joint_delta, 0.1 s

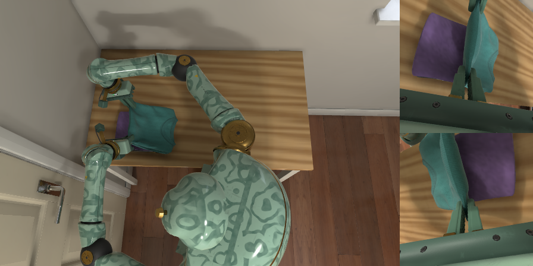R joints 98 44 -82 72 158 -142 -18, 526 -308 963, -36 11 -93, 91 28 -31, 7. L joints 89 1 -77 78 112 -75 25, 482 -180 962, -8 -62 -78, -91 -27 31, 7. Torso joints 262. Base. Camera 97 43 2015, 12 -29 -95, -95 -31 -3

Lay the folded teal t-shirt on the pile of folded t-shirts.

R498487495478502494496499 L494498503486508498486499
